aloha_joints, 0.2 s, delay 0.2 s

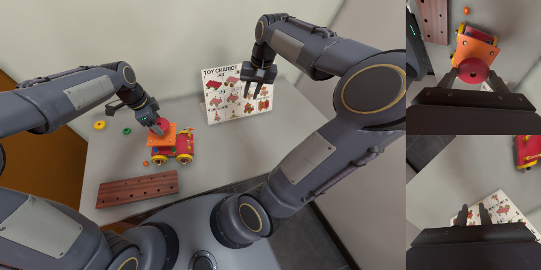R joints -11 10 -18 85 -17 83 24, 430 -334 272, 0 0 -100, 49 87 0, 26. L joints -35 25 -13 93 0 64 -65, 440 34 215, 1 -24 -97, 100 3 0, 77. Torso joints 487. Base. Camera 41 -22 670, 54 -17 -82, -29 -96 0
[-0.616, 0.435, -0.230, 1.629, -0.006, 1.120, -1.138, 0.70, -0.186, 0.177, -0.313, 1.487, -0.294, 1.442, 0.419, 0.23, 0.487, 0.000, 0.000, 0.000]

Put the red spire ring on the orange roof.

[-0.607, 0.446, -0.228, 1.649, -0.005, 1.087, -1.145, 0.59, -0.186, 0.177, -0.313, 1.487, -0.294, 1.442, 0.419, 0.23, 0.487, 0.000, 0.000, 0.000]
